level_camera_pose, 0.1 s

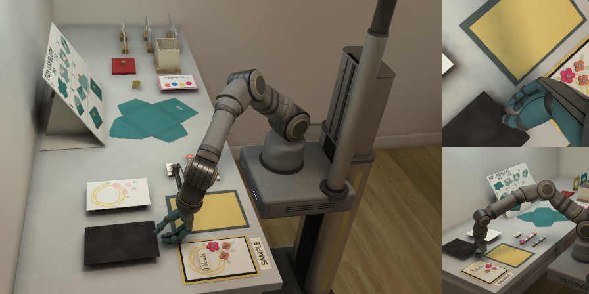R -83 869 828, -78 60 -17, 59 80 14, 17, tips 13 25 105, 18 54 105, 3 54 105. Base. Camera 900, 4 58 81, 100 -7 0
R479717457422560483559580514017t500500500i500500500m500500500 B500500500

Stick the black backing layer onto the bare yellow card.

R475718456422560482558580514017
